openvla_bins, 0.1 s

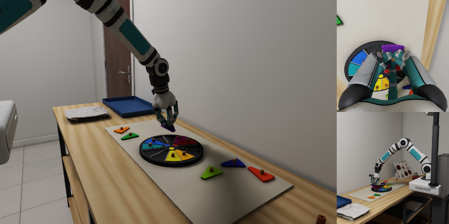R -1 46 901, 17 87 46, 87 9 -48, 8, tips 0 -12 147, 11 -4 147, 7 9 147, -7 10 147, -11 -4 148. Base. Camera 386, 3 -96 -28

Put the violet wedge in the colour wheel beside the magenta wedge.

130 133 127 122 142 145 0 128 128 128 128 128 128 128 128 128 128 128 128 128 128 128 128 128 128
